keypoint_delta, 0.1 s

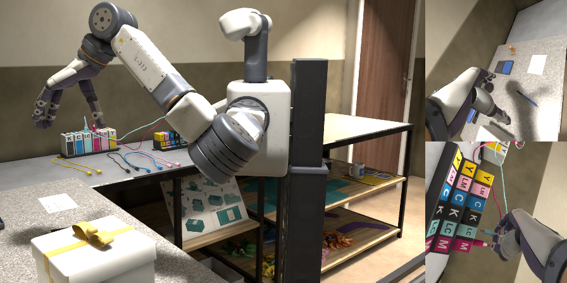R -173 331 1941, -8 24 97, -98 -21 -3, 0, tips 17 36 106, 19 53 108, 7 45 63, -10 43 56, -22 41 51. L -290 143 818, 0 100 0, 99 0 -11, 96, tips 15 12 123, 21 -106 124, 4 -106 125, -13 -107 122, -28 -104 102. Base. Camera 458, 0 22 98, 100 0 0

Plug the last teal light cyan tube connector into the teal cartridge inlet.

R500500500500501500500500500t502507497i502493496r500500501l500500500 L500500500 B500500500
